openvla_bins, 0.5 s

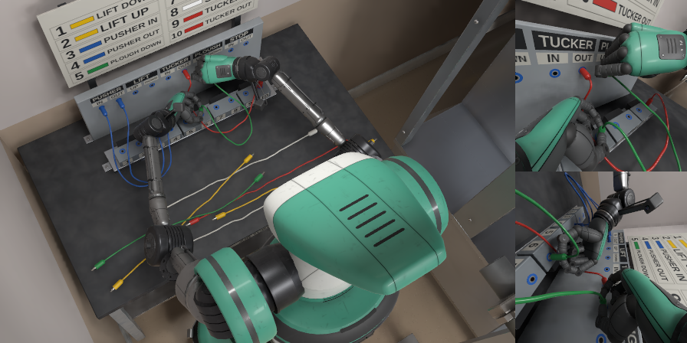R -155 -289 1589, -45 -32 83, -88 28 -38, 0, tips 13 36 106, 19 57 109, 7 45 62, -10 43 56, -22 42 51. L -159 -176 1623, 69 17 70, 20 89 -41, 2, tips 16 -35 107, 19 -57 109, 7 -45 63, -10 -43 56, -22 -42 51. Base. Camera 1492, 7 -40 -91

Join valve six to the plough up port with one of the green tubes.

129 130 129 109 136 120 9 123 108 140 125 149 143 128 128 128 128 128 128 128 128 128 129 126 126 128 128 128 15 125 151 142 124 105 142 128 129 136 128 131 136 129 129 133 128 128 128
